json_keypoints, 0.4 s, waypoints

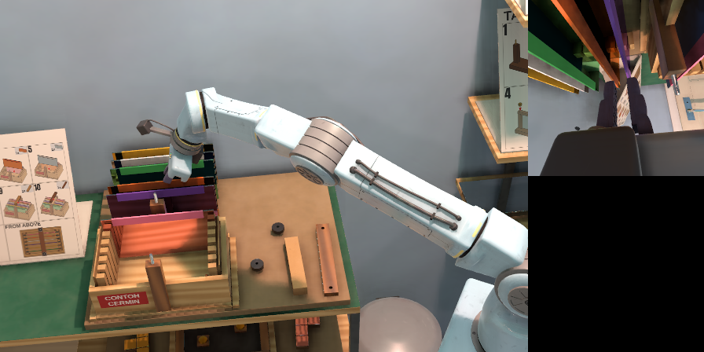R 844 -56 189, 46 21 -86, -50 86 -6, 13. Base. Camera 40 873 1218, 39 -64 -66, -88 -46 -7
{"arm": {"points": [788.6, -81.8, 292.6, 852.3, -70.6, 190.2, 835.7, -42.1, 188.3]}, "base": [0.0, 0.0, 0.000]}

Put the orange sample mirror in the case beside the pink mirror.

{"arm": {"points": [800.4, -91.1, 289.3, 864.2, -80.8, 186.8, 847.6, -52.4, 184.7]}}
